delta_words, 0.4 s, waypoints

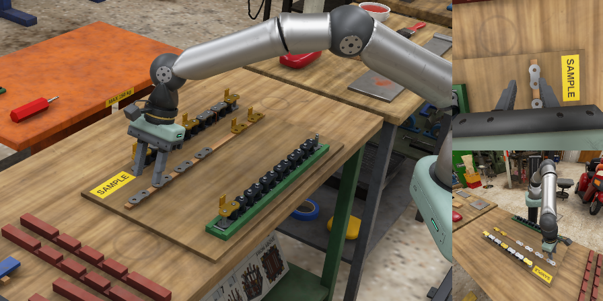R -103 801 1207, -15 96 -24, -83 0 55, 38. Camera 887, 4 52 85, 100 -8 0

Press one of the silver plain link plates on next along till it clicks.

R left 16 down 28 away 5 tipnear 1 tipleft 1
